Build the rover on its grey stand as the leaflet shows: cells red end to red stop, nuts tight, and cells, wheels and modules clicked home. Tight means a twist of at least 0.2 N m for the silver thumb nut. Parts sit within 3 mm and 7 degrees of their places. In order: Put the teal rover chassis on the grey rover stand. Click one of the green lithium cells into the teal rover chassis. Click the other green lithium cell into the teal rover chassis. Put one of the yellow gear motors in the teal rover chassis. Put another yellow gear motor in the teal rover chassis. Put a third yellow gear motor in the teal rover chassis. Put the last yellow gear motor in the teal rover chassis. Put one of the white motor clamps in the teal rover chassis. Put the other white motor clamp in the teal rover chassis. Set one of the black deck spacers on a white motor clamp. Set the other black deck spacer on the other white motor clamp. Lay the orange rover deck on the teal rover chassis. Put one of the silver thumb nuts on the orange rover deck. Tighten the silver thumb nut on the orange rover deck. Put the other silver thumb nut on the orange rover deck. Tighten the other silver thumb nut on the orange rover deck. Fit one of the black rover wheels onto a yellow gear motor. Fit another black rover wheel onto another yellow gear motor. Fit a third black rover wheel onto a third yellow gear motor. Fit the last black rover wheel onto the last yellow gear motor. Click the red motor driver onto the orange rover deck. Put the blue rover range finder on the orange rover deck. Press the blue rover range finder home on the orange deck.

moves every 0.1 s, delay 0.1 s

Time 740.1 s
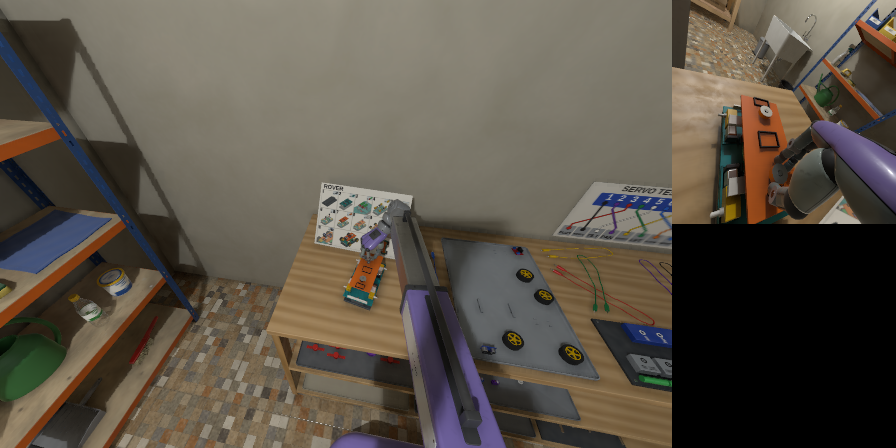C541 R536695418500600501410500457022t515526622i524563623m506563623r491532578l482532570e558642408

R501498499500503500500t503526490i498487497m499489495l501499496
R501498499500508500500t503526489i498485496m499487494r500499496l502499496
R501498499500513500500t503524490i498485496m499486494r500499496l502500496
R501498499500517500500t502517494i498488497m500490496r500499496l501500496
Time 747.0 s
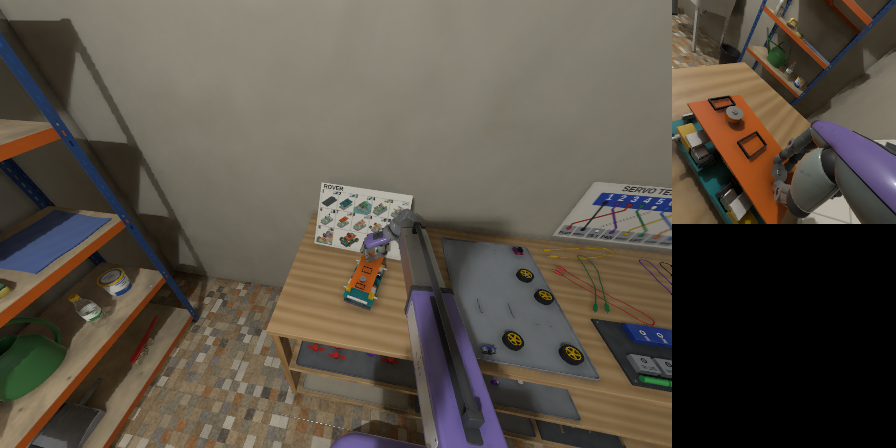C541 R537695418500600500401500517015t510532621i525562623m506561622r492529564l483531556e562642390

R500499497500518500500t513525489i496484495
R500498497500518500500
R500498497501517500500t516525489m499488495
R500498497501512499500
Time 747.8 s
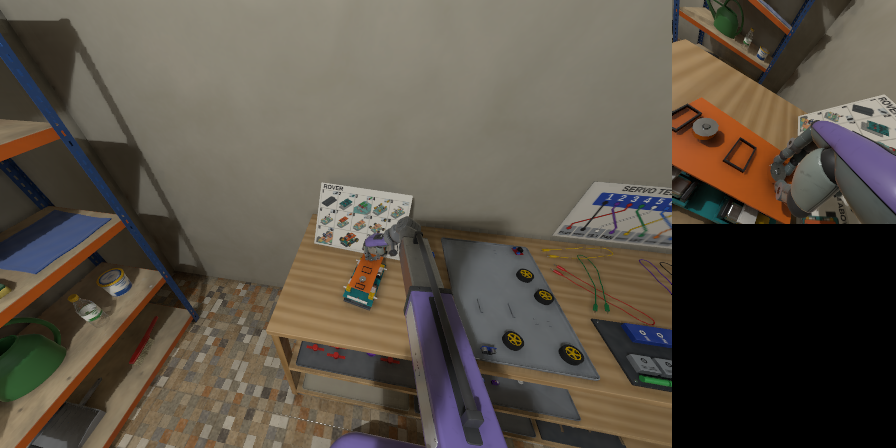C541 R537695418500600501414500551013t509533620i524563623m506559621r492529564l483531556e560642381

R499499496500508500500t517521491
R499499496500512500500
R499499496500516500500t513521491i497484495
R499499497500518500500
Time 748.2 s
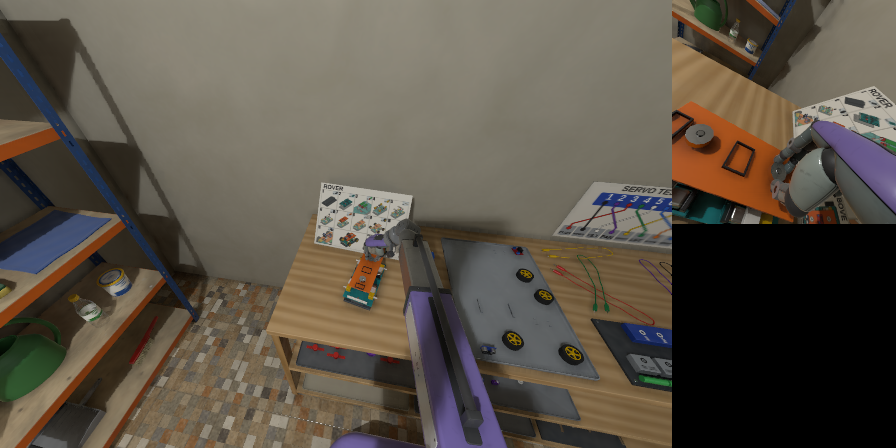C541 R537695418500600501422499562016t513531621i524564623m506561622r492529564l483531556e558642377

R499499497500515500500
R499499498500509500500t503524489i497484495m500489495
Rt497519492i497486496
Rt491515493i499494498m500490495
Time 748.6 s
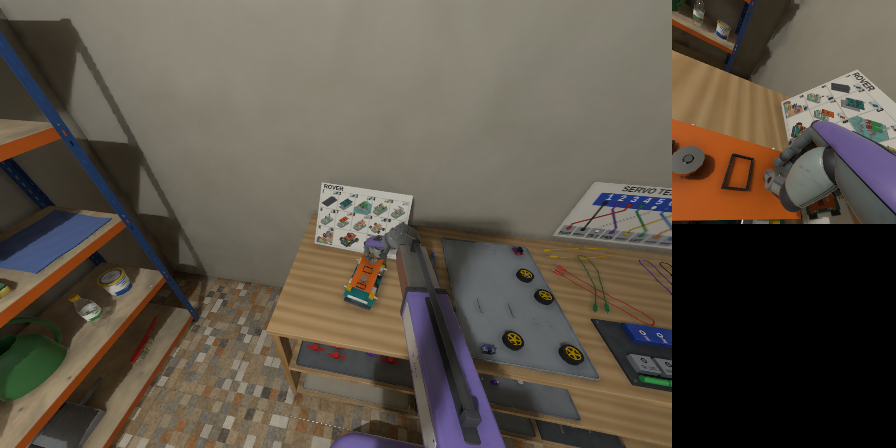C541 R536695417500600501434499575000t527546615i522552620m506557620r492529564l483531556e556642374

Rt492505499i500499500m500496498
Rt493507497i500498499m499495498
R502499499t493505498i500498499m499496498
R502499499t493507498i499495498m499493498
R502497499t492505499i499495499m500494499
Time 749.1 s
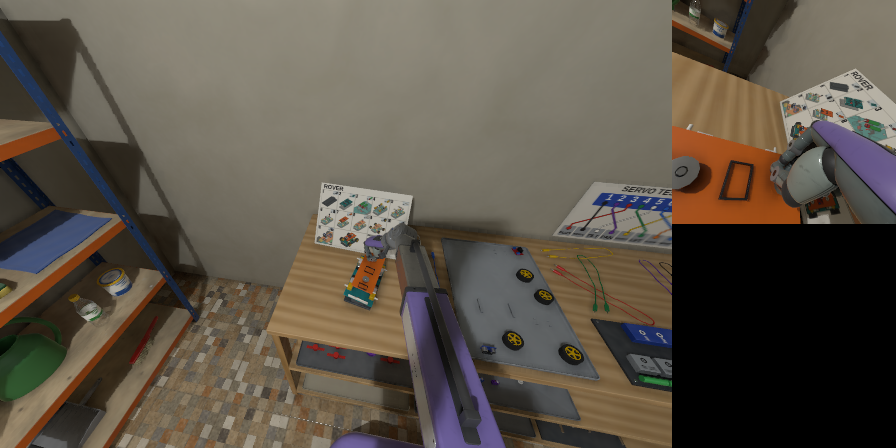C541 R536695418500600501434499575000t525547616i522554621m505556620r492529564l483531556e556641374

R502496499t492504500
R502495499t492502500i500494498m500496498
R501495499t492500501i500495498m500498499
R501494499t492496502i501497499m500501501
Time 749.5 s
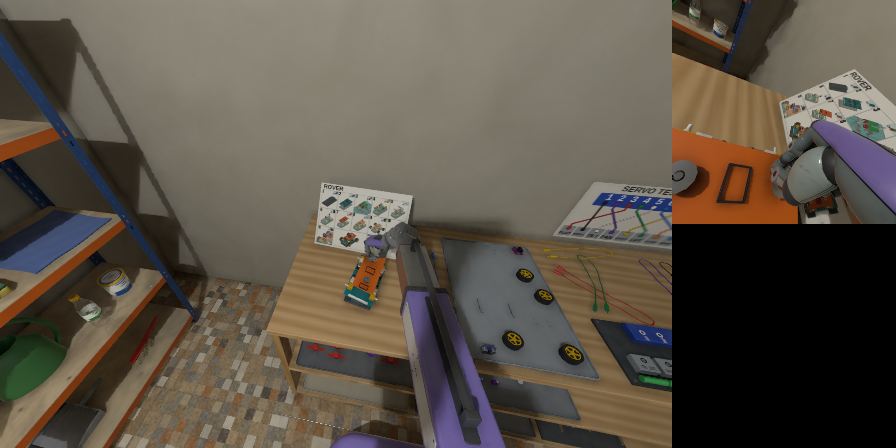C541 R536693417500600501434499575000t523546617i523556621m506553620r492529564l483531556e556640374

R501493499t492493503i501499500m501503502r499501499l501500503
R501492499t494491504i501504501m501507503r499503514l499501515
R501492499t496491503i500505501m501507502
R501494499t497491503
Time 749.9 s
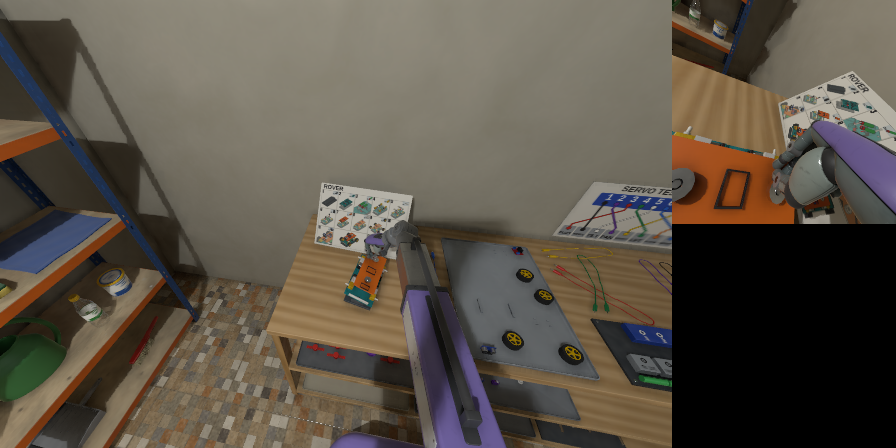C541 R536691417500600501434500575002t517540621i524558622m506557622r492530573l483531564e556638374

Rm500502500l500501502
Rt500499500l500501501
hold
Rt501500499i500502500m500501500l500500501
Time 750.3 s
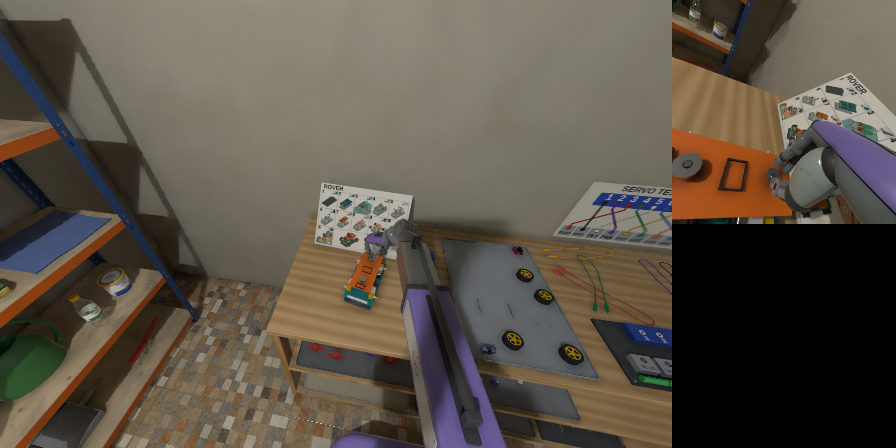C541 R536690417500600501434500575012t514534622i524560622m507561623r491532579l482532570e556638374

R500497499t500496500i500505501m500505500
R500495499499500500500t500492500i500508500m500508500
Rt500491500i500509500m500509500
Ri500506500
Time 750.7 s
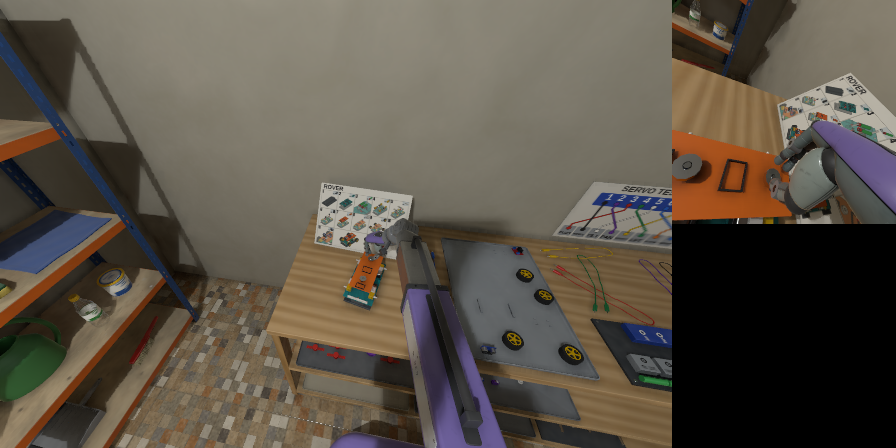C541 R536689417500600500434500575023t515529622i524567623m507567623r491532579l482532570e556637374

hold
hold
hold
hold
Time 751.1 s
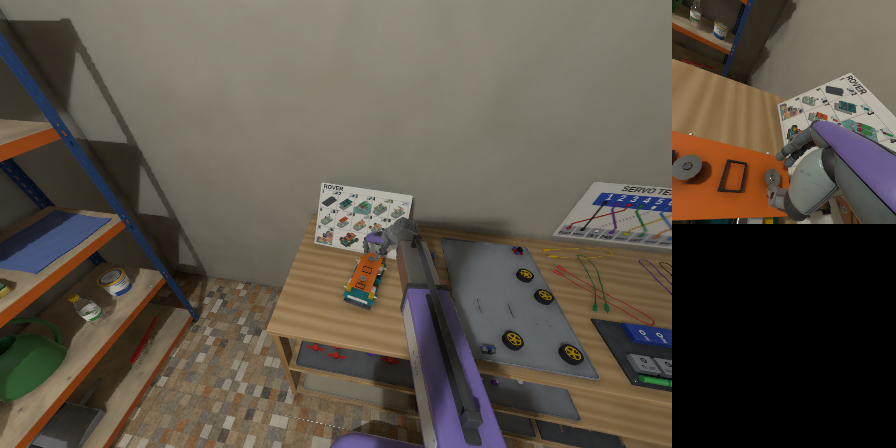C541 R536689417500600500434500575032t515524622i524571623m507571623r491532579l482532571e556637374

R501500500500486500500t500501500i500499500m500499500
R501501501500473500500
R502502502500467500500
R501502500500466501500
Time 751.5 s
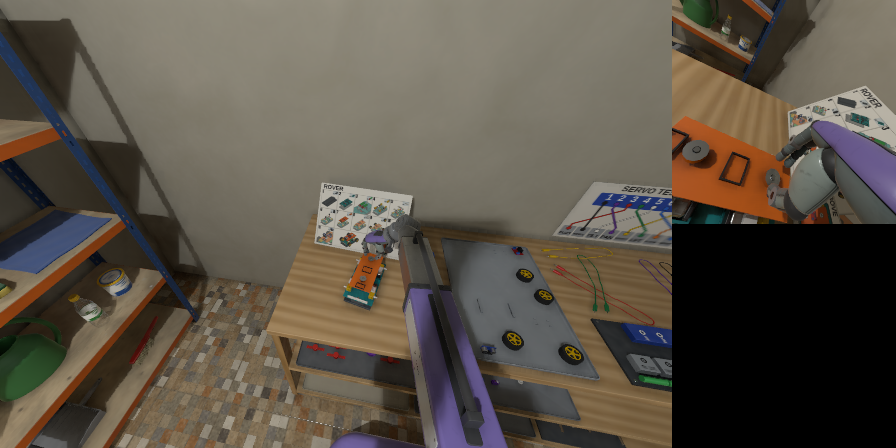C541 R536690418501600500415501553030t515525622i524570623m507570623r491532579l482532571e559637381

R501503499500466501500
R501503499500466501500
R501502500500466500500
R501502500500468500500
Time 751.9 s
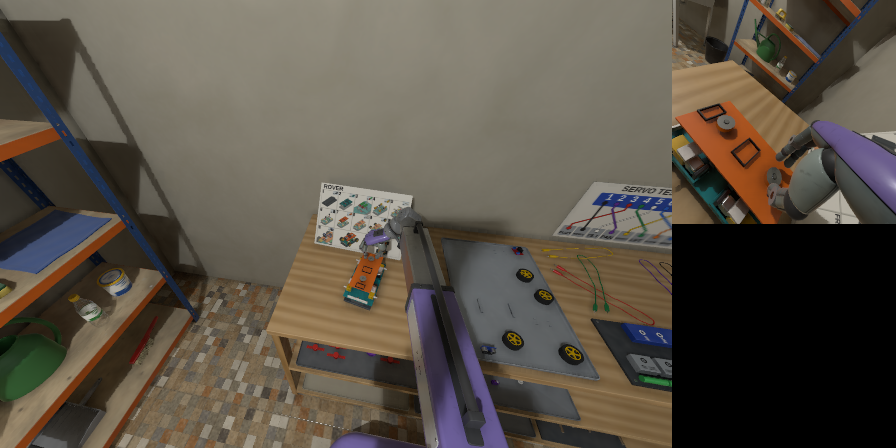C541 R536691418500600501400500509030t515525622i524570623m507570623r491532579l482532571e562639394

R501504500499479500500
R501507499499491500500
R501507498
R500505499t500502500i500498500m500498500
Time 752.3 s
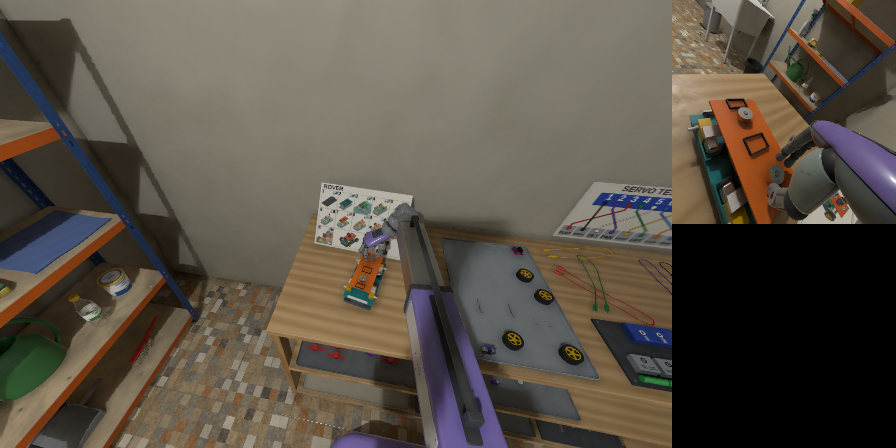C541 R537694418500600500401500490030t515525622i524570623m507570623r491532579l482532571e561641399

R500503499t500503500i500496500m500499500r500500499
Rt501509498i500494499m500496499r500499497l501500498
R501499499t500501500i500499500m500499500r500500499l501500500
Rt500499500i500502500
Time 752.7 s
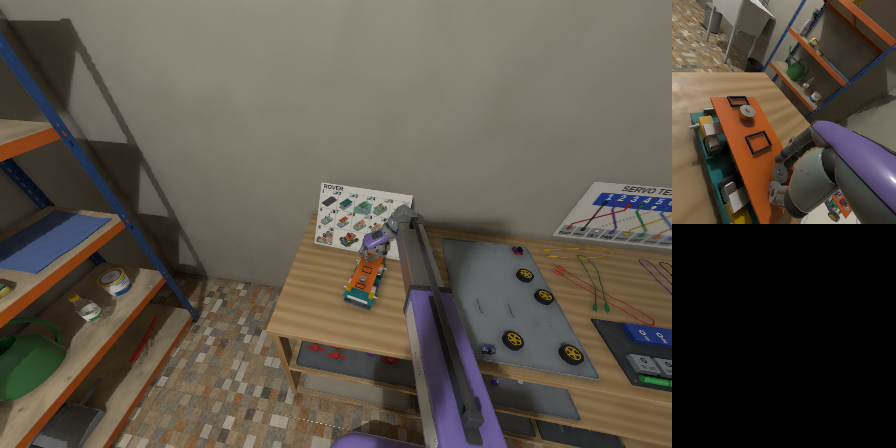C541 R536695418500600500401500490023t515529622i524566623m507567622r491531577l482532569e561642399

hold
hold
Rt500503500i500495500m500497500
Rt500505500m500495500
R501499498i500494499
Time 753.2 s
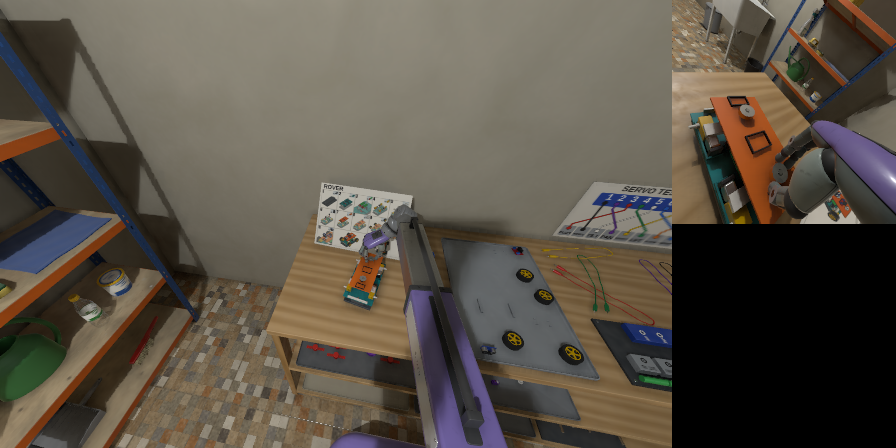C541 R536695418500600500400500490023t515528622i524566623m507566623r491532578l482532570e561642399

Rt500499500i500499500
Rt501511497i499494499m499496498r500499498l500500499
Rt503522492i498488497m499491496r500499496l501499497
Rt504529488i498484496m499487494l502499496
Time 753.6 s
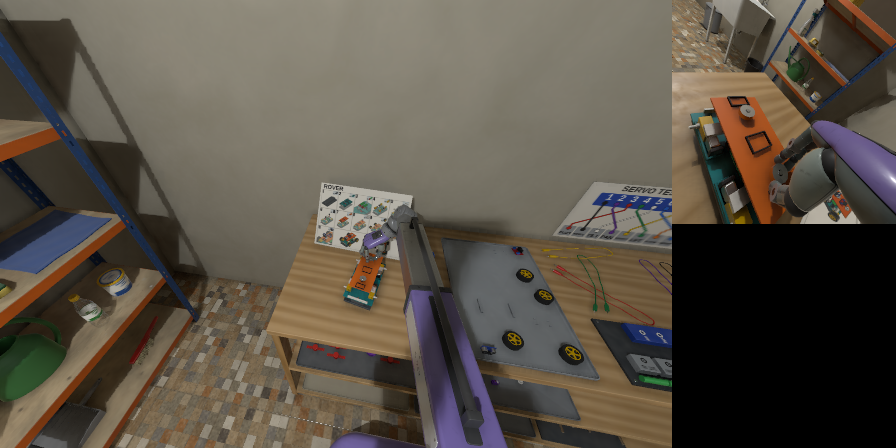C541 R537695418500600500400500490019t514530622i524563623m506564622r491531576l482532569e561642399

R500499499r500499496l502500496
R500499499500501500500i497484495m500486494r500499496l502500496
R501499499500502500500t505528488r500499496l501499496
R501499499500503500500i497485496m500487495r500499496l501499496
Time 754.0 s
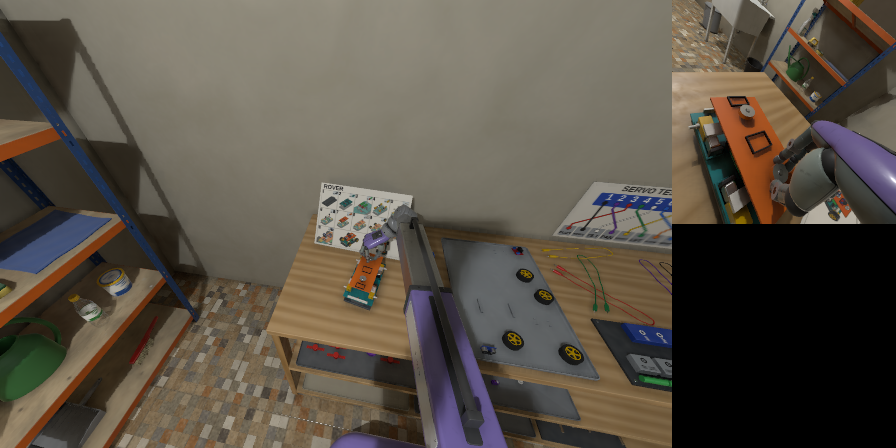C541 R536695418500600500400500491017t513531622i524562623m506563622r492530572l484531563e561642399

R501499499500503500500r500499496l500499496
R501499499500505500500t506528488r500499496
R501499499501510500500t506527488r500499496l500500498
R501499499501514500500t506525489i496487496m499488495r500500496
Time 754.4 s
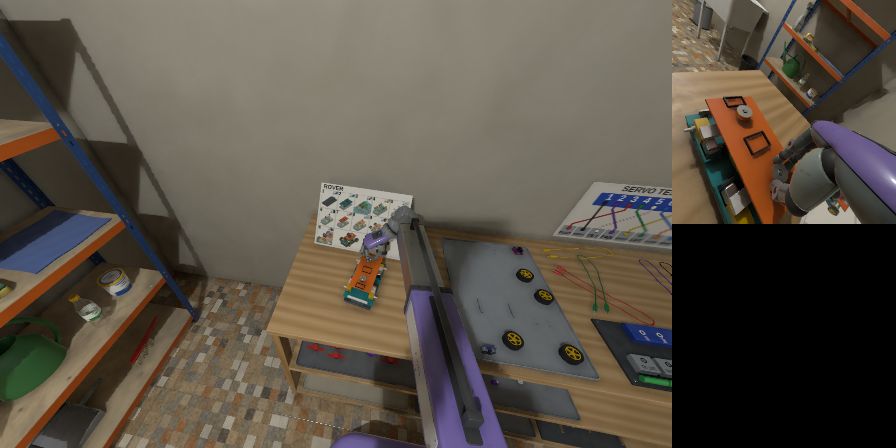C541 R537695418500600500400500499017t513531622i525562623m507563623r492529568l483530559e562642397

R501499498500516500500t507524490i496488496m499489495r500500496l501501499
R501499499500516500500t506523491
R501499499501516500500t506524490r500500497l500501499
R501499500501516500500t506525490m500488495r500500497
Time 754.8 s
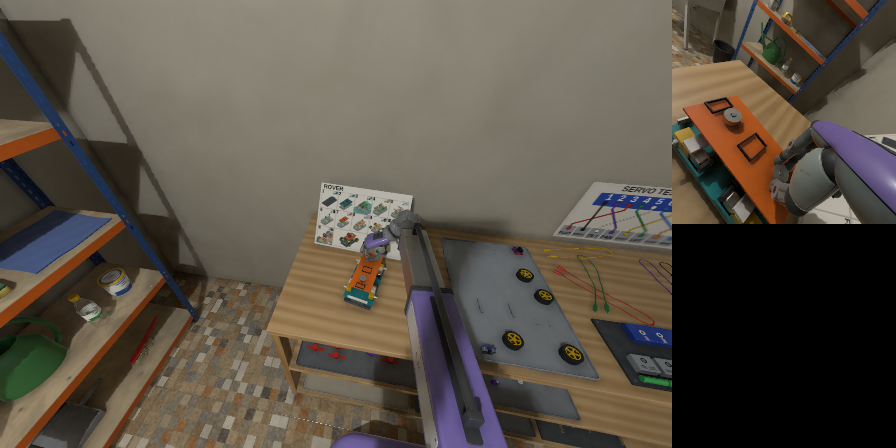C541 R537695418500600500402500521017t513531622i524562623m506564623r492529565l483531557e562642390

R501499500500516500500
R501499500500516500500
R501499499501516500500
R501499499501514500500t510525489m499486494
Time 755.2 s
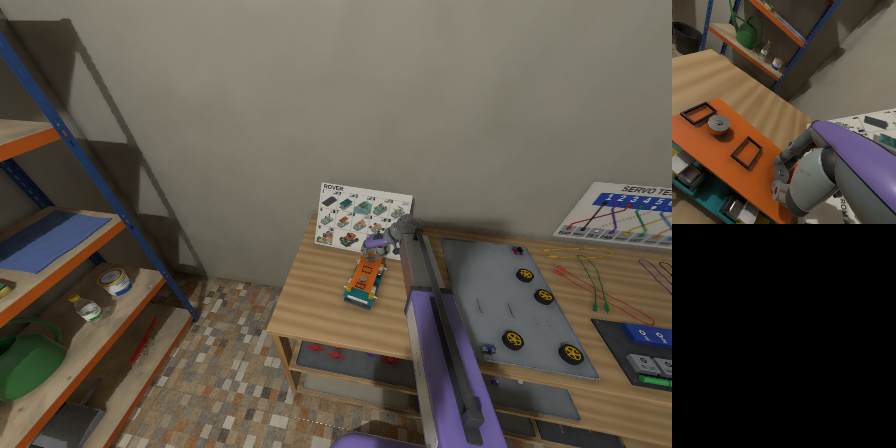C541 R536695418500600500409500542017t511531621i524561623m507564623r492529564l483531556e561642384

R502499500500510500500
R501499500500507500500
R501499500501506500500t511524490m498487494
R501499500501506500500
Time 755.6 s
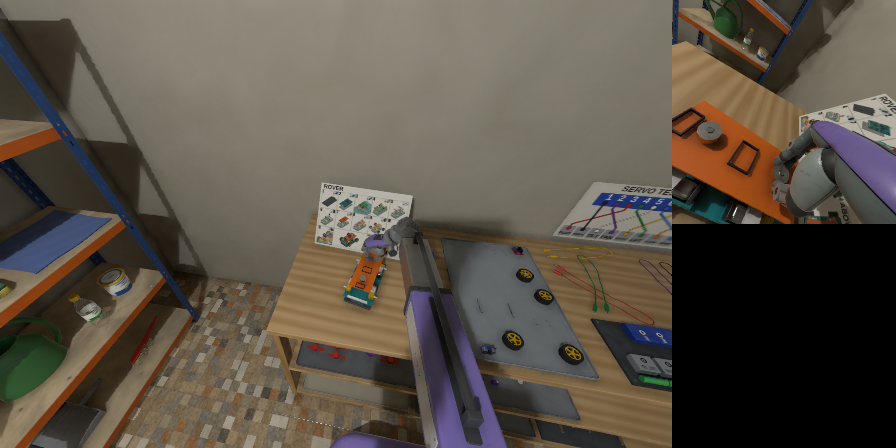C541 R537695418500600500415500552017t511531622i524561623m507564623r492529564l483531556e560642381

R502499500500506500500t512524490i498490497m498487495
R502499500500505500500
hold
Rt512526488i497486496m500486494l501500501
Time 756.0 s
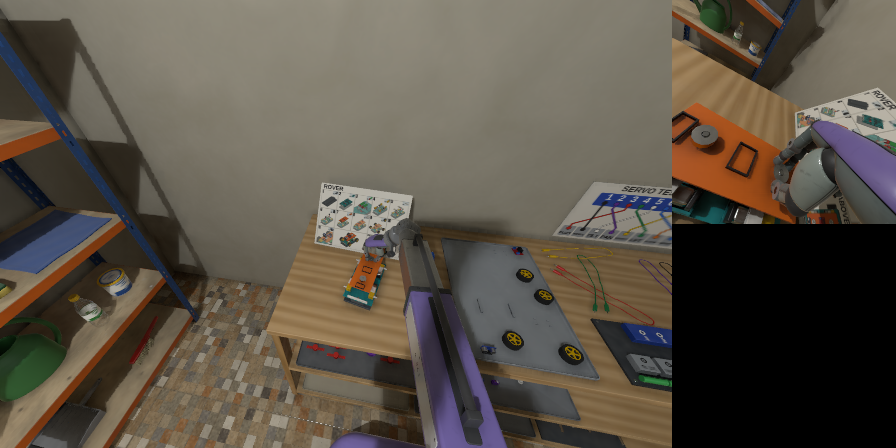C541 R537695418500600500418500557017t513531621i525562623m506564623r492529564l483531556e560642380

Rt512527487m500485493
Rt512528487i496485495
R500499499500502500500i496484495
R500499499500506500500
R501499499500511500500
R501499499500514500500
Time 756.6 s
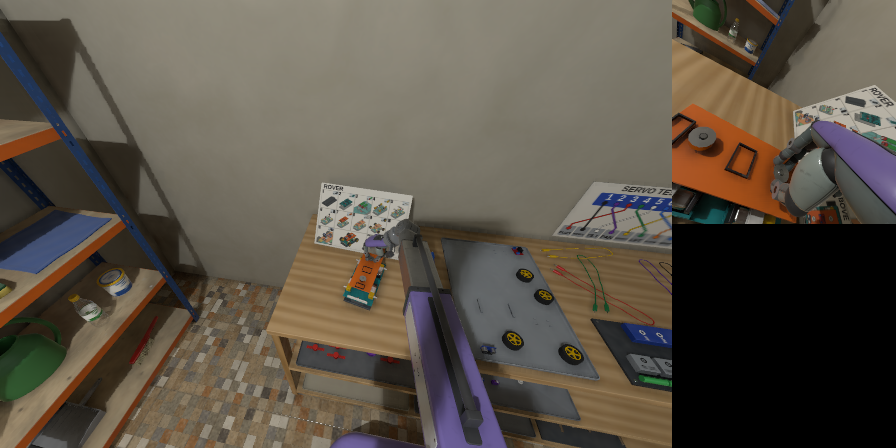C541 R536695417500600500422500562016t519532622i524561622m506564623r492529564l483531556e558642378

R501499500500514500500t504527488i497486496m499484493
R502499501501510500500t495520491m499484493
R502500500t492511496i499492497m500491497
Rt491506499i500494498m500495499
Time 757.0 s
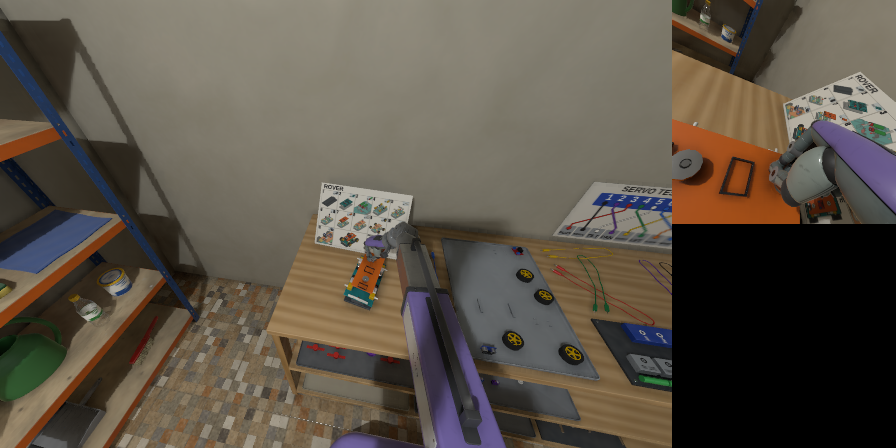C541 R536695418499600500431499572000t526546616i522554621m505556620r492529564l483531556e557642375

R502501499500500499500t491502500i500496499m500497500
Rt490499501i500497499m500498500
Rt490497502i500497499m501498500
R502501500t490495503i500499499m501499500r499501500l501500503
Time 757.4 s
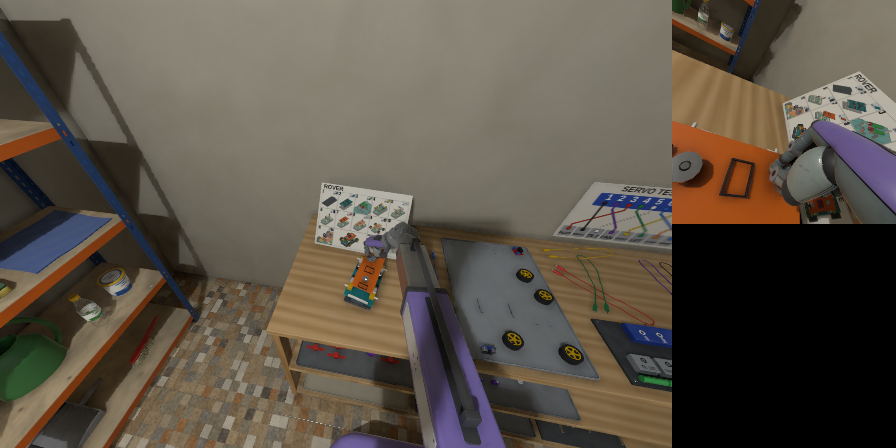C541 R536695418500600500431500573000t526546617i523555621m506556622r492529564l483531556e556641375

R502501500t490494504i500499500m500500501r499501502l500500505
R501501500t490493504r499501504l500500506
R500500501t490493503i500499500r500500504l500500506
R499500501r500500504l500500506
R499500501t491493502i500503500m500503500r500501503l500501505
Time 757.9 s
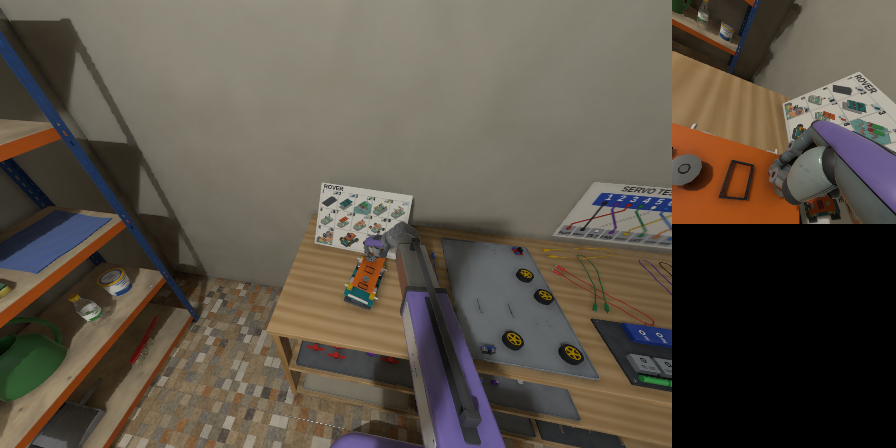C541 R536694418500600500431500573000t524543619i524556621m506556622r492529570l483531562e556641375

R500499501t491490503i500504501m500505501r500502507l500501507
R500498502t489490503i500504501l500501506
Rt488489503m501504501
Rt486490502i500503501m501504501l500501502
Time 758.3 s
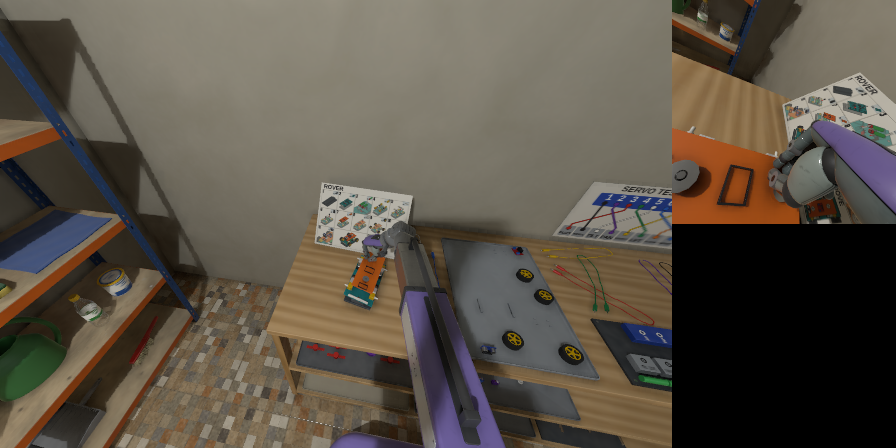C541 R534694418500600500431500573005t522538621i523559622m506559622r492531577l482532569e555641376

Rt485491502
R501499500500500500500t484491501i501504501
Rt483491501
Rt483491500m500503501
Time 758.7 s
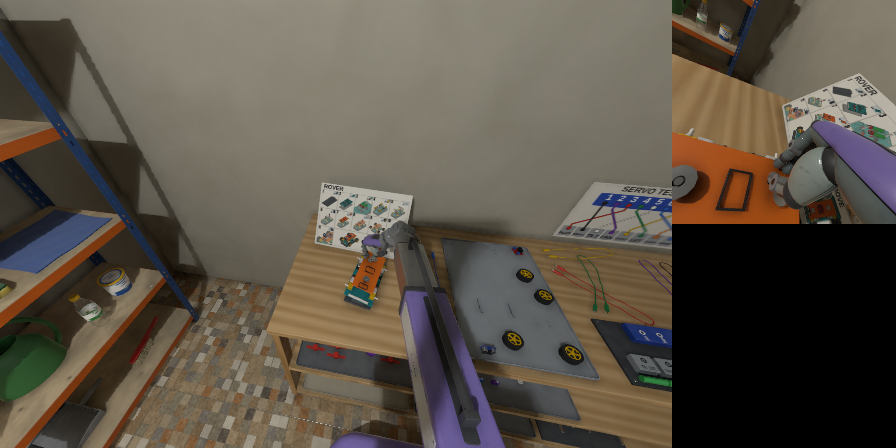C541 R534694418500600500432500573009t519536622i523559622m507560622r492532578l482532570e555641375

Rt483492500i501504501
Rt482492500
Ri501505501
R503500500t481492500
R502499500t481492499
R501499500t481492499m500503502
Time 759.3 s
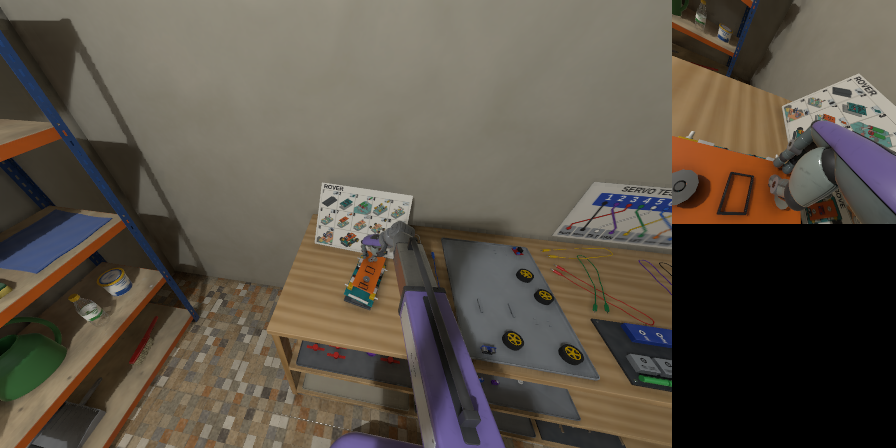C541 R533693418499600500432499573012t517534622i524562623m506560622r492532578l482532570e554641375

R501498500m500503502
R501497499t483495498
R500496499i500498499
R500495500i499497499m500505502
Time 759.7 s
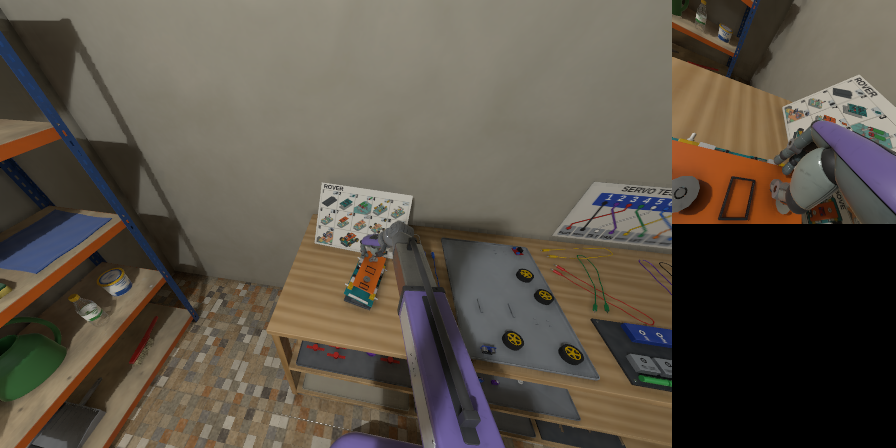C541 R532693417500600500432500573015t512531622i524563623m506559623r492532578l482532570e553640374

R500494501t487498499
R501492501t489500499
R502491501t490502499
R503492500t504503500m500498499
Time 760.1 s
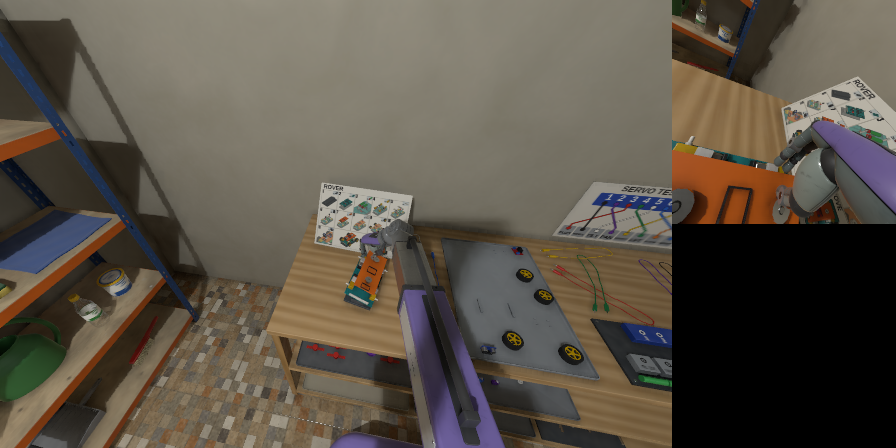C541 R532690418500600500432500573017t501530621i523561622m506564624r492532578l482532570e553638375

R503494500t512504501m500497499
Rt512504501
R501498499t508503500
hold
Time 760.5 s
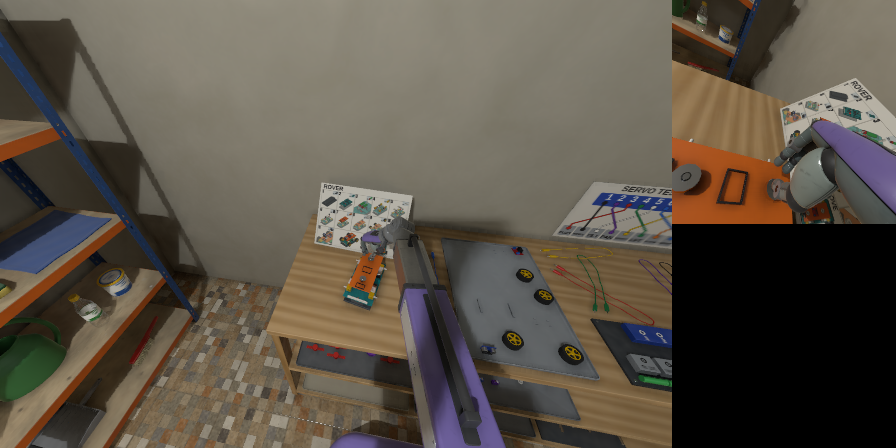C541 R533689418500600500431500573012t513534622i523561622m506561623r492532578l482532570e553637375

hold
Rt501498500i500501501m500502500
Rt500494500i500505501m500505500
R501498499t500491500i500508501m500508500
Rt500491500i500508500m500509500
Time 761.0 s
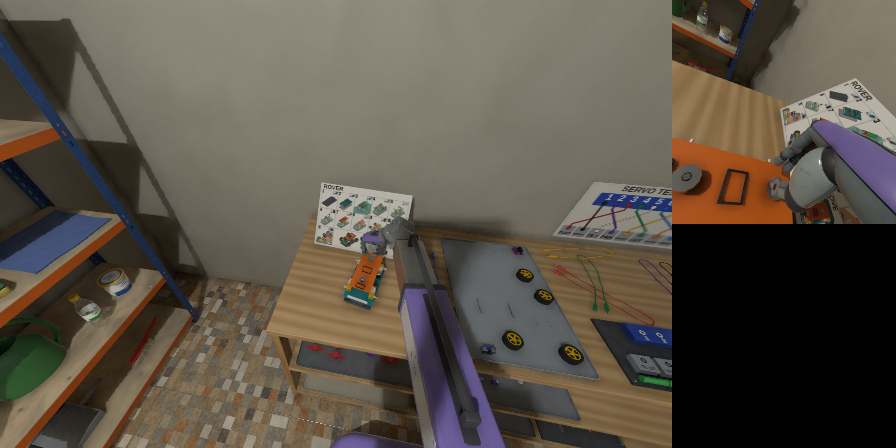C541 R533689418500600500431500573018t515531622i523564623m506564623r492532578l482532570e553636375

hold
hold
hold
Ri500501500
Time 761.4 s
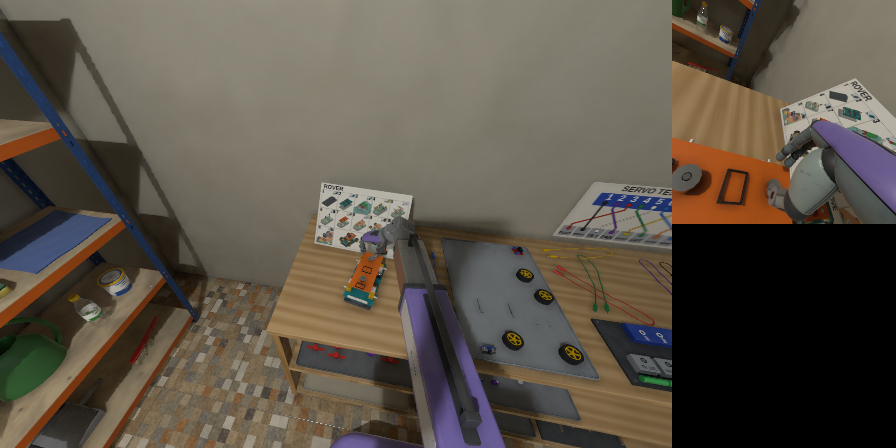C541 R533689418500600500431500573033t515524622i524571623m506572623r492532578l482532570e553636375

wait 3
R501490499t500496500i500504500m500503500
R502478498t500493500i500507500m500507500
R517479489499506502500t500490500i500510500m500510500
R538490477496513505500t500489500i500510500m500511499
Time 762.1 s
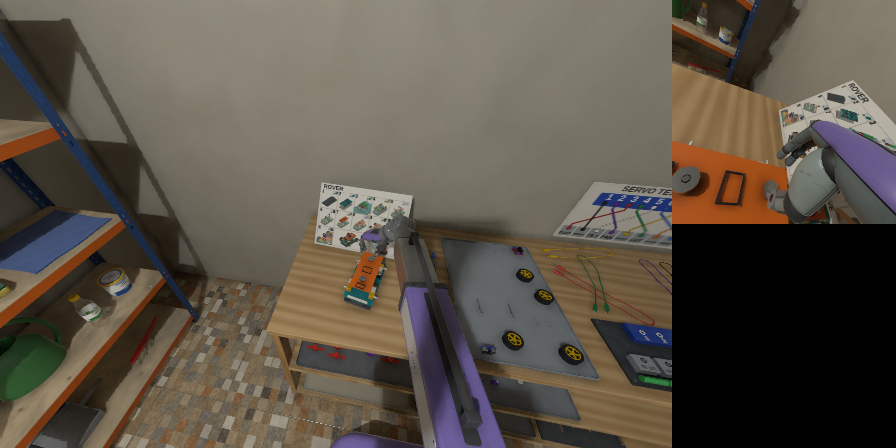C541 R533684417500600500432500573043t515519622i524577623m506577623r492532578l482532570e555632373

R555500468495518507500t500488500i500511500m500511500
R559504466495519508500t500489500i500511499m500510500
R560506465495520509500t500492500m500507500
R561507464495521509500
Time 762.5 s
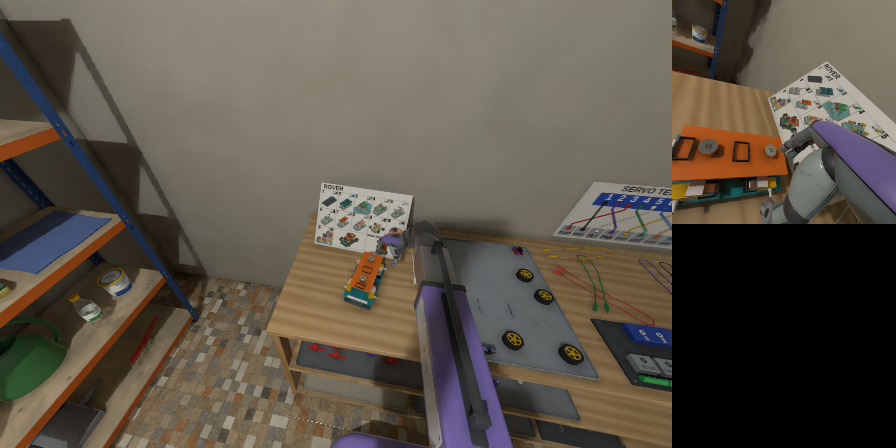C541 R554684405489599495451499587071t515505622i524591623m506590623r492532578l482532570e573633358

R562508464496521509500
R561508464496521509500
R560508464497520509500
R561507463498520509500
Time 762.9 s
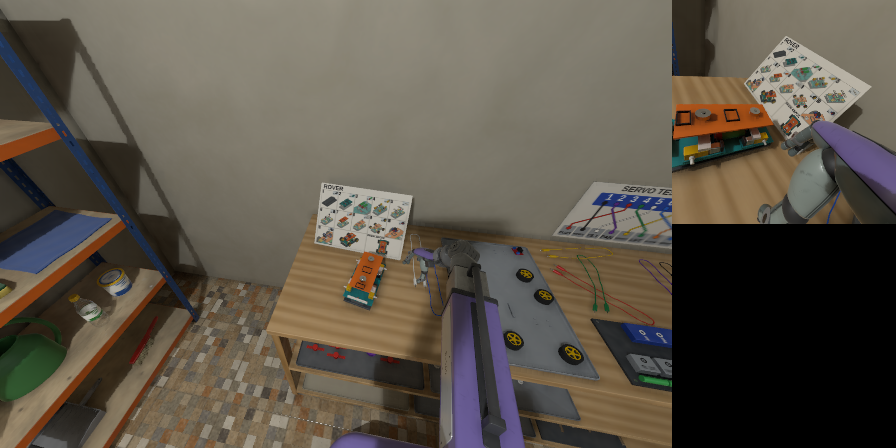C541 R577687391474596495479499598075t515502622i524593622m506593623r492532578l482532570e592638342

R561507463499520509500
R560508463499520509500
R560508463500520509500
R560508463500521509500
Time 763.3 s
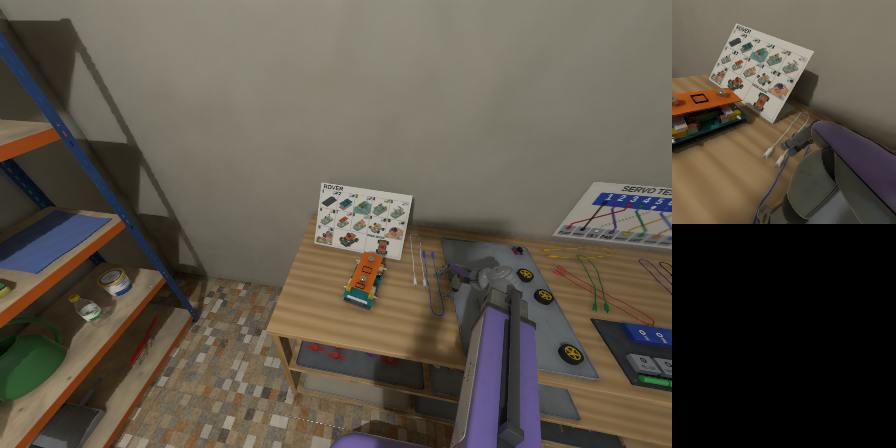C541 R601690376461592504507499600075t515502622i524593622m506593623r492532578l482532570e610642324

R560509463501521509500
R559509463502520509500
R560510463503520509500
R559511463503521508500
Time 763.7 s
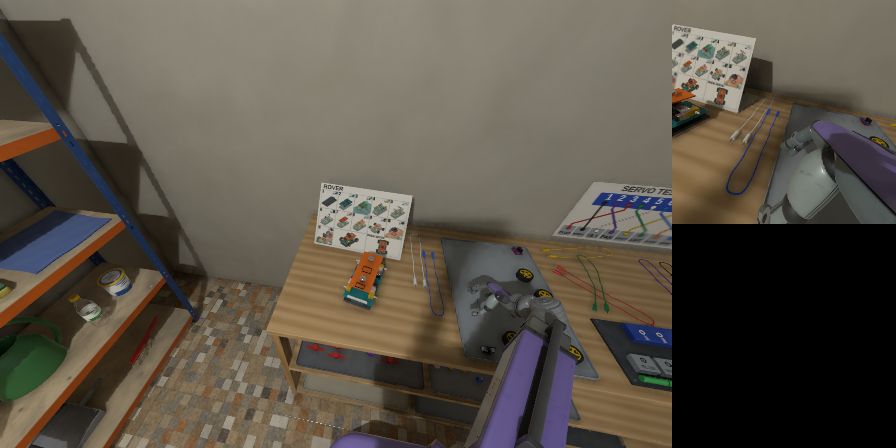C541 R625693362452586519535499594075t515502622i524593622m506593623r492532578l482532570e625648307

R557514464504521508500
R552516467504519507500
R544519472504517506500
R533521479504515505500
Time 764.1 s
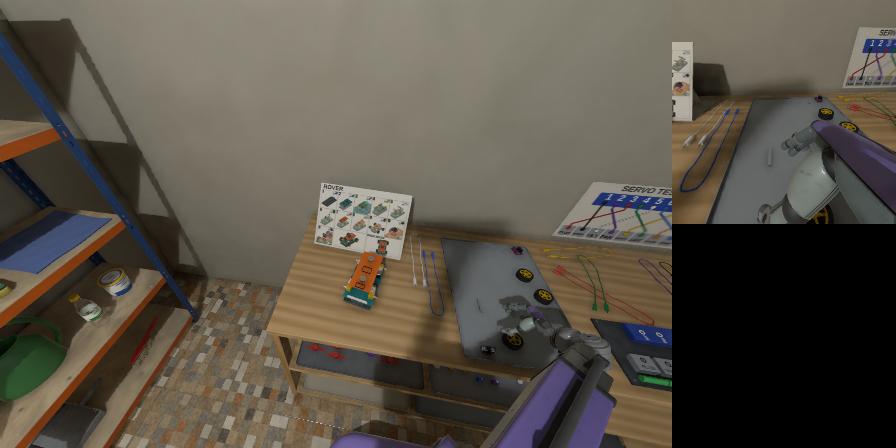C541 R646699349450578537559499581075t515502622i524593622m506593623r492532578l482532570e637656293

R519521487503511503500
R508518494501506502500
R502512498
R500505500500501500500
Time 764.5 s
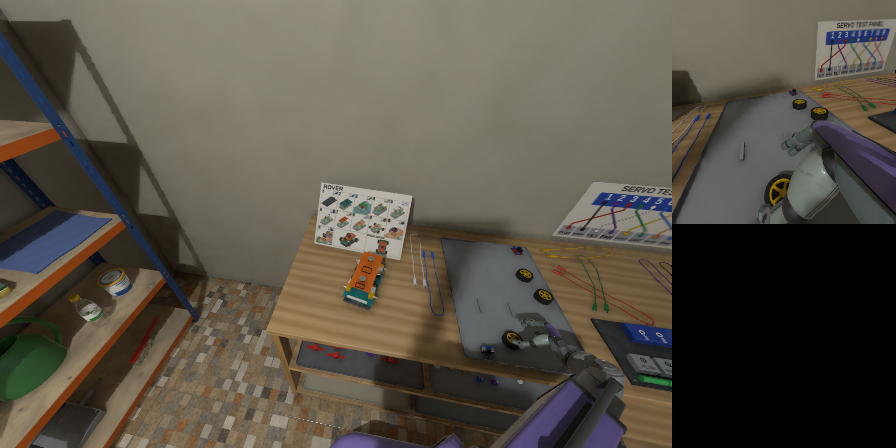C541 R653706345452574546569500572075t515502622i524593622m506593623r492532578l482532570e639663289

hold
hold
hold
hold
hold
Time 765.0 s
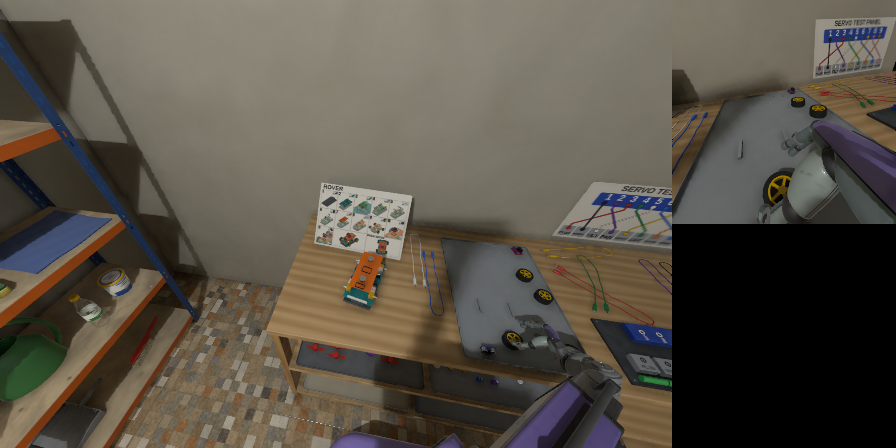C541 R653707345452574547569500572075t515502622i524593622m506593623r492532578l482532570e639664289

hold
R499500501
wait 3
R499510497
R498520495
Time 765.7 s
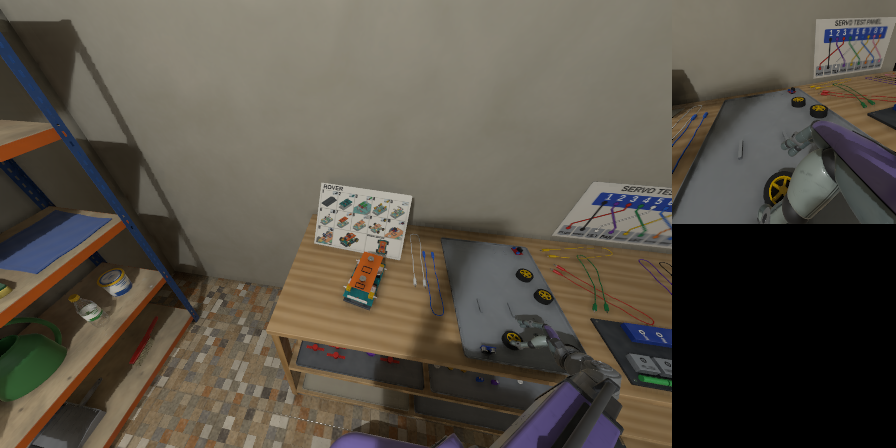C541 R653707345452574547569500572075t515502622i524593622m506593623r492532578l482532570e639665289

R499524496
R499522498
R500513500
hold
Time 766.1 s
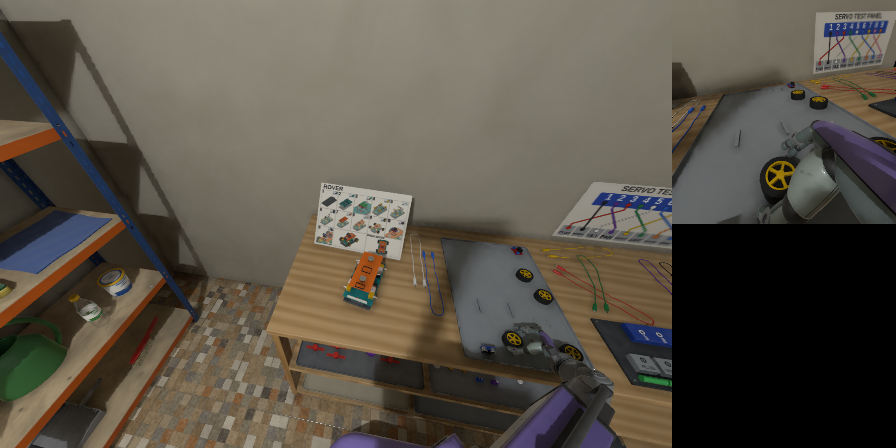C541 R653716344452574547570500572075t515502622i524593622m506593623r492532578l482532570e639672288

hold
R499500500t500502500i500498500m500498500
Rt500506500i500495501m500495500
Rt500509500i500492501m500492500
Rt500511500i500490501m500489500
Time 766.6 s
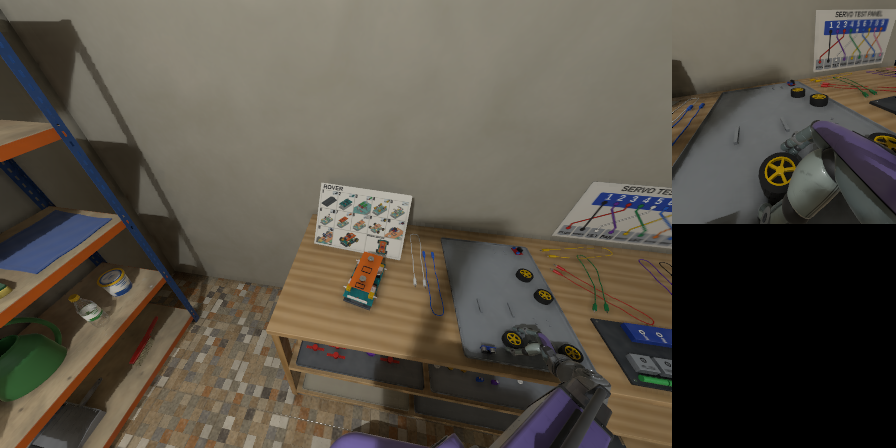C541 R653717344452574547570499572069t515506622i524589623m507590623r492532578l482532570e639672288

Ri500489500m500488500
Rt500506500i500491500m500489500
Rt500495500i500504500m499500500
Rt501507499i500502500m499497499r500499498l501500499
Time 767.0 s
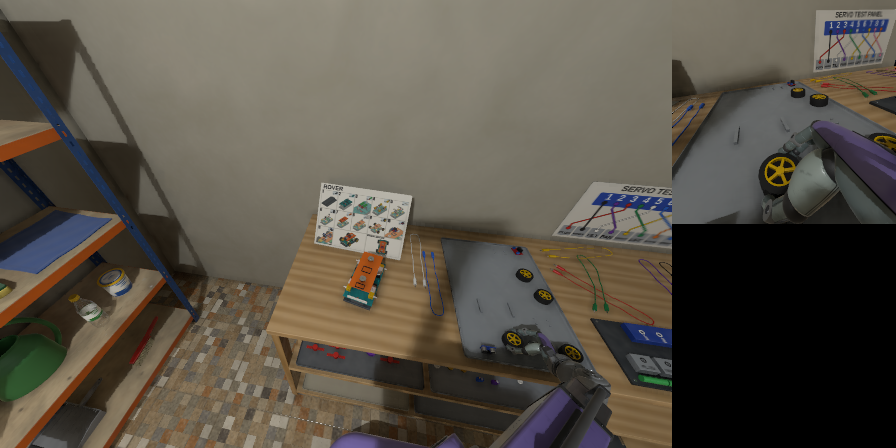C541 R653717344452574547570499572054t515511623i524580623m507580623r492532578l482532570e639672288

Rt501519497i499494500m499492498r500499496l501499496
Rt502526494i499488499m499488497l502499496
Rt501523495m499487497r500499496l502499496
Rt501525494i499487499m499483496r500499496l502500496
